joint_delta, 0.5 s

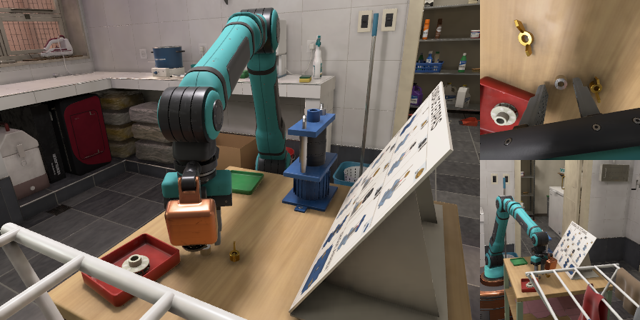R joints 4 22 85 0 73 -16, 863 -59 833, 0 0 -100, -20 98 0, 39. Camera 1333 107 1170, -91 -18 -36, -18 98 -5

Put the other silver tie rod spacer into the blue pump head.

R500502517501477500461
